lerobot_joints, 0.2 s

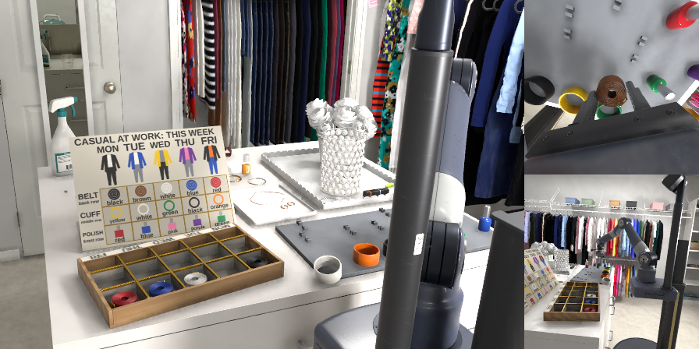R joints 41 49 67 0 64 -76, 471 -356 995, -1 0 -100, 58 -81 0, 53. Torso joints 580. Base. Camera -624 626 1592, 86 -37 -34, -39 -92 3
{"j1.pos": 40.8, "j2.pos": 49.2, "j3.pos": 67.3, "j4.pos": -0.3, "j5.pos": 63.7, "j6.pos": -76.1, "grip.pos": 49, "t1.pos": 579.9, "forward.pos": 0.0, "left.pos": 0.0, "turn_left.pos": 0.0}

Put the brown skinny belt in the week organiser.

{"j1.pos": 36.9, "j2.pos": 44.4, "j3.pos": 74.9, "j4.pos": -0.3, "j5.pos": 60.9, "j6.pos": -66.7, "grip.pos": 40, "t1.pos": 579.8, "forward.pos": 0.0, "left.pos": -0.1, "turn_left.pos": 0.0}
